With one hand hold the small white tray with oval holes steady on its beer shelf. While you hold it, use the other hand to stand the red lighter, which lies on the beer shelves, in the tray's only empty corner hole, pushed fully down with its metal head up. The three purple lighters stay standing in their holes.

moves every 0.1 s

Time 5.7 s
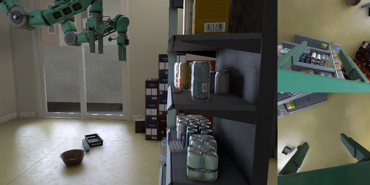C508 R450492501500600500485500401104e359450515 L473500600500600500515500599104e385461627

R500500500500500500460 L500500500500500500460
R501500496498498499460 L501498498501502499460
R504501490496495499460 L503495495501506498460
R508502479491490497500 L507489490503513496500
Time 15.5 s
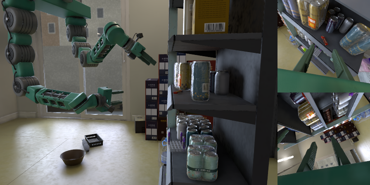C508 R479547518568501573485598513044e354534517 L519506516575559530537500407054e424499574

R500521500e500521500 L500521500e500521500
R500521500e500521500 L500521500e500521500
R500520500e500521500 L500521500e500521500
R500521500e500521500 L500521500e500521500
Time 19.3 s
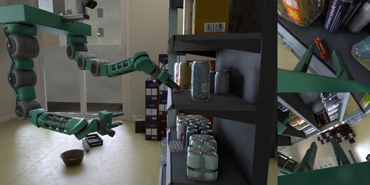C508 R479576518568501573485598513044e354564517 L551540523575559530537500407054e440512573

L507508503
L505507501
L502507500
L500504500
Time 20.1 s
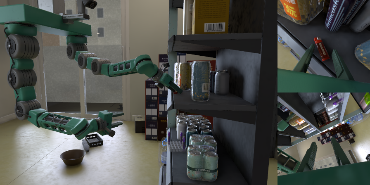C508 R479576518568501573485598513044e354564517 L553543523575559531538500408054e442510573

L500500500500500500460
L500500500500500500460
hold
L500500500500500500460
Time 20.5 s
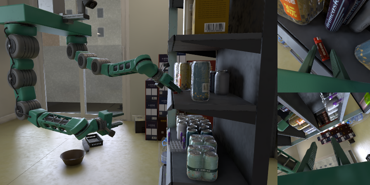C508 R479576518568501573485598513044e354564517 L553543523575559531538500408041e442510573

L500500500500500500460
hold
hold
hold
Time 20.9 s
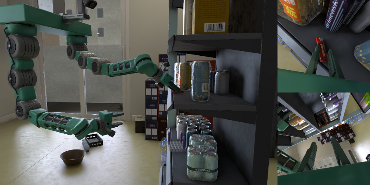C508 R479576518568501573485598513044e354564517 L553542523575559531538500408025e442509573

hold
hold
L499500500
L498497500
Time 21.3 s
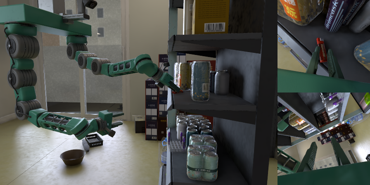C508 R479576518568501573485598513044e354564517 L553542523575559531538500408023e442510573

L497495500
L498493499
L499493499
L500495499
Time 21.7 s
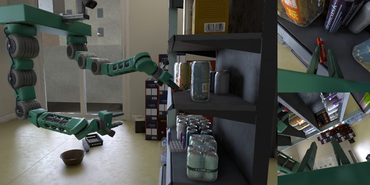C508 R479576518568501573485598513044e354564517 L552540523575559531538500408022e441510573

hold
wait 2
L500501500
L500503500
L500505500
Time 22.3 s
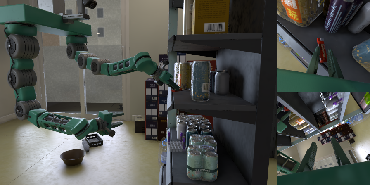C508 R479576518568501573485598513044e354564517 L552540523575559531538500408022e441510573

L500507500
L500506500
L500505500500500500519
hold
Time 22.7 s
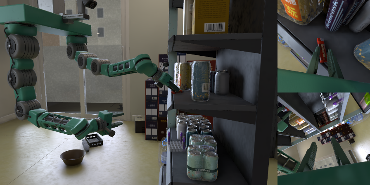C508 R479576518568501573485598513044e354564517 L553542523575559531538500408022e441510573

hold
hold
hold
hold
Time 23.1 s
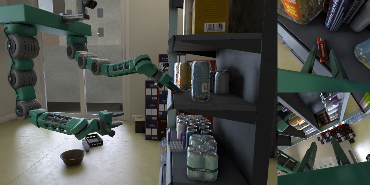C508 R479576518568501573485598513044e354564517 L552543523575559531538500408041e441510573

hold
hold
L499500499500500500503
L498501499
L497503498
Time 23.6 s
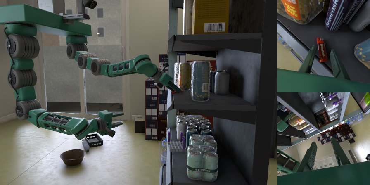C508 R479576518568501573485598513044e354564517 L552543523575559531538500408041e441510573

L497504498
L498504499
L499503500
hold
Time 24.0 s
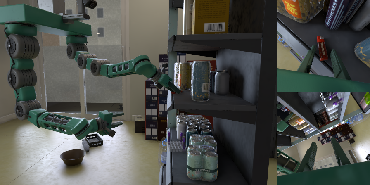C508 R479576518568501573485598513044e354564517 L552544522575559531538500408044e441511573

L499504500500500500460
L499504500500500500460
L499504500500500500460
hold
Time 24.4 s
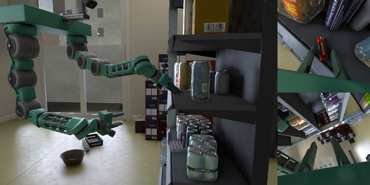C508 R479576518568501573485598513044e354564517 L552544522575558531538500408044e441511573

L499504500500500501500
L499504499500500501460
L499503499500500501464
hold
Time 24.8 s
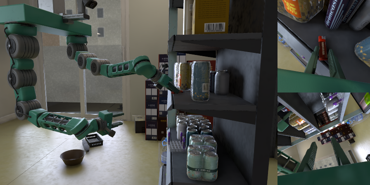C508 R479576518568501573485598513044e354564517 L551544522575558531538500408026e441510573

L499502501
L500502501500500500500
hold
L499500501
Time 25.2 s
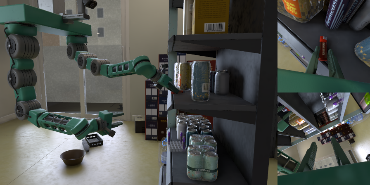C508 R479576518568501573485598513044e354564517 L552544522575558531538500408024e441510573

L498498500
L498495500
L498492499
L499493499
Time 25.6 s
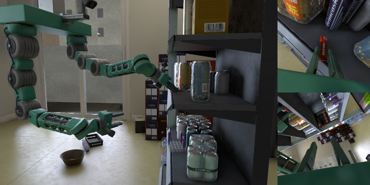C508 R479576518568501573485598513044e354564517 L551542522575559531538500408024e440511573

L499495499
L499497500
hold
hold
hold
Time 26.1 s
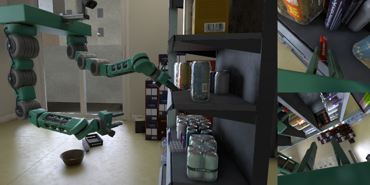C508 R479576518568501573485598513044e354564517 L550541522575558531538500408024e440511573

L495499498
L489499495
L478500490
L468500487
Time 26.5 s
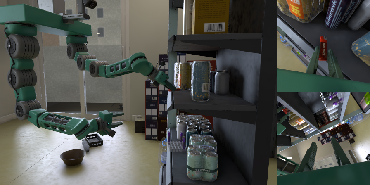C508 R479576518568501573485598513044e354564517 L547541521575559531538500408024e438514572

L461498484
L460496485501501498500
L470493491504503495500
L483489499507506491500
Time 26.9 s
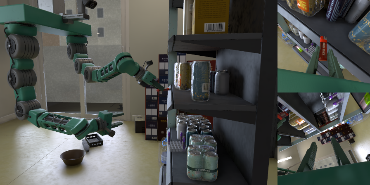C508 R479576518568501573485598513044e354564517 L531539514577555530536501407023e429522572

L500482508511510486500
L511477515514514482500
L515475516516516479500
L513474514518518478500
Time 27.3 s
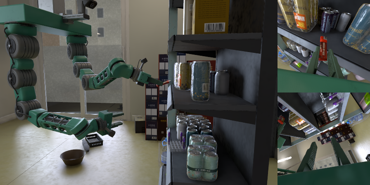C508 R479576518568501573485598513044e354564517 L533530519592531523520511403023e423536580

L509474510519519477500
L503475505519519477500
L497481500520520479500
L491487497522520481500
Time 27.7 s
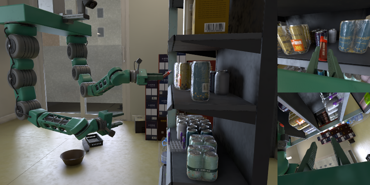C508 R479576518568501573485598513044e354564517 L534521521600498500501534406023e416549594

L485495495523520482500
L481502494523520483500
L477511492524520485500
L474519492525520487500
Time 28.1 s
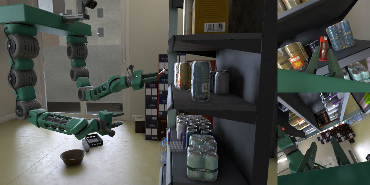C508 R479576518568501573485598513044e354564517 L527521519593480469488564424023e408557608

R501500501 L471528493525519489500
R502501502 L471533496524518490500
R503501503500501500500 L476530499519514493500
R503501502 L484521501513509496500
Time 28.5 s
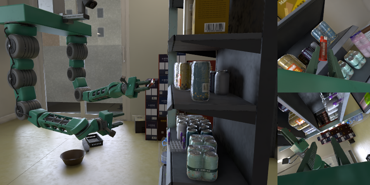C508 R480576518569501573485598513044e354564517 L515533517579483441484587453023e399558620

R502501502 L489517501509506497500
R502501501 L490517500508506497500
R502501502500501500500 L490517501508506497500
R502501502e499501501 L489516503509506498500e492466508
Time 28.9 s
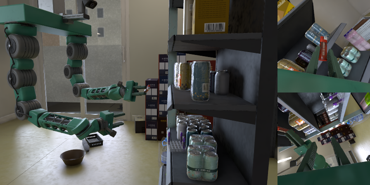C508 R481576519569500572486598513044e354564517 L511540518573487433484592465023e395551625

R503501504e499501501 L486522505511506498500e492462508
R505501504499501500500e500500500 L482530507514508497500e491462509
R506502505499502500500e499500501 L481538509516510497500e490471509
R506502507e498500501 L479545512519511499500e490480509
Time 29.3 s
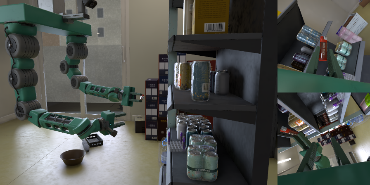C508 R482577520570501571486598513044e354564517 L505550520566496425485597482023e391537628

R507502508500502501500e499500500 L477553517521510500500e488487509
R508503508500503501500e499500500 L478553519521509500500e488494508
R508503508499503500500e499500500 L482549519518508500500e489501507
R507503507499502500500e500500500 L488535516513506501500e492505505
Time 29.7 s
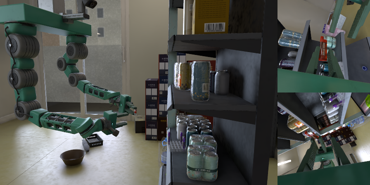C508 R485578524573502569485598513044e353564518 L495573528554520419486598515023e386534632

R507501506500502500500e500500500 L492523511509504501500e493505504
R505501504e500500500 L496510505505502500500
R503501502500501500500e500500500 L498504502
R502501501e500500500
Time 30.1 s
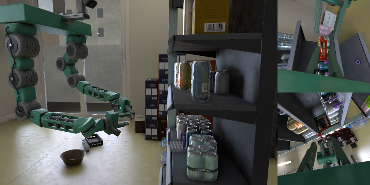C508 R488579526574502567486598513044e353564517 L493580532551528419486596524023e385535633

Re500500500
R500500500
hold
R500500500500500500492
R501500501
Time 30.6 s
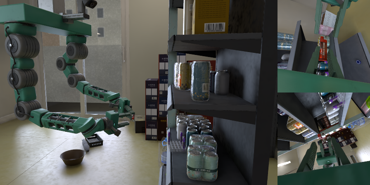C508 R488579526574502567486598513044e353564517 L493579532551528419486596524023e385535633

R503500503
R506499506
R508499508499501501500
R509500509
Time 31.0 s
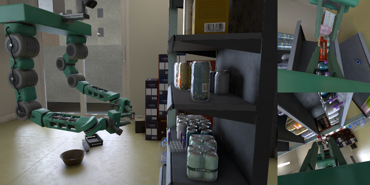C508 R490579529575503567485598512036e354564517 L493579531551528419486596524023e385535633

R509500509500500500500
R507501507
R505500504
R502500502
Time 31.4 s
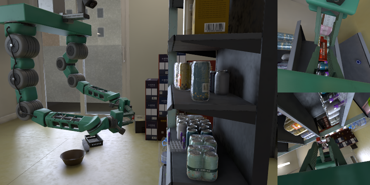C508 R493579531574502567485598513036e356564517 L493579531551528419486596524023e385535633

hold
R500501500
R500500500500500500464
hold
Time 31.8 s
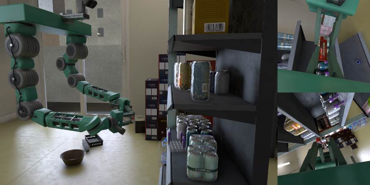C508 R493579531574503567485598513036e356564516 L493579532551528419486596524023e385535633

hold
hold
hold
hold
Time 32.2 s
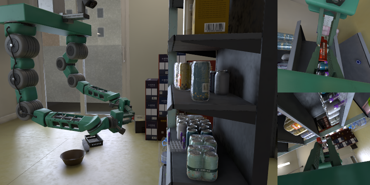C508 R493579531574503567485598513023e356564517 L493579531551528419486596524023e385535633

hold
hold
hold
hold
L501500500500500500519
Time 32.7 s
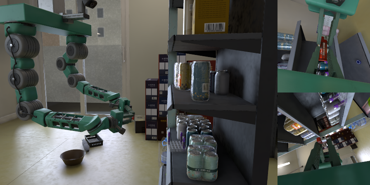C508 R493579531574503567485598513022e356564516 L493579531551528419486596524023e385535633

hold
hold
L500500500
hold
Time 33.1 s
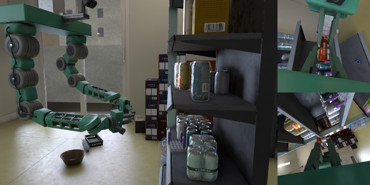C508 R493579531574503567485598513022e356564517 L493579531551528419486596524036e385535633

hold
R500500499 L499500501
L497499504
R499500498 L495497508e491501505
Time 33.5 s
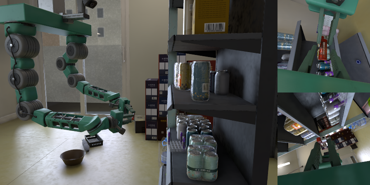C508 R493579531574503567485598513022e356564516 L493579532551528419486596524042e384535633

R497500498e499501500 L491495514e485503509
R495500497e496499501 L488495520500499501460e480503511
R494500496 L489495523499498503460e479501510
R496502496498501500500 L495499523496496506460e483503506
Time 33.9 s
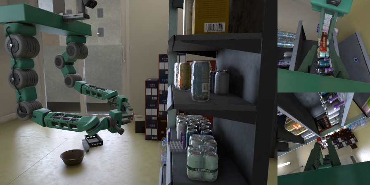C508 R491579530574503567485598513022e355564517 L488577540552528419484596523042e377536637

R502503496493502499500e497502501 L506506521493494512500e492508500
R510505498486504497500e500498500 L518512519490491518460e501512495
R519507500479505496500e501496500 L528517517488488522500e511514491
R524510502474506496500 L534521516486485525500e517510489
